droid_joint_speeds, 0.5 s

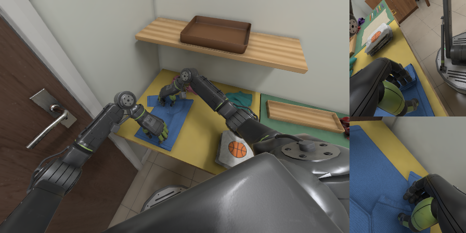R joints 39 28 -30 76 64 -73 -43, 558 -186 23, 1 0 -100, 51 86 0, 28, tips 15 25 124, 21 68 125, 4 69 126, -12 69 122, -27 71 110. L joints 49 7 -59 80 82 -93 -74, 374 -56 39, -1 0 -100, 71 70 -1, 36, tips 15 -21 124, 21 -72 125, 4 -72 125, -13 -73 121, -27 -75 110. Torso joints 368. Base. Head -23 54. Camera 90 -30 587, 54 -23 -81, -39 -92 0

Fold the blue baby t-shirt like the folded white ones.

[0.00, -0.01, 0.00, -0.02, 0.00, 0.01, -0.01, 0.70, 0.000, 0.000, 0.000, 0.000, 0.000, 0.000, 0.000, 0.000, 0.000, 0.000, 0.000, 0.000, 0.000, 0.000, 0.000, 0.00, 0.00, 0.00, 0.00, 0.00, 0.00, 0.00, 0.62, 0.000, 0.000, 0.000, 0.000, 0.000, 0.000, 0.000, 0.000, 0.000, 0.000, 0.000, 0.000, 0.000, 0.000, 0.000, 0.000, 0.000, 0.000, 0.000, 0.00, 0.00]
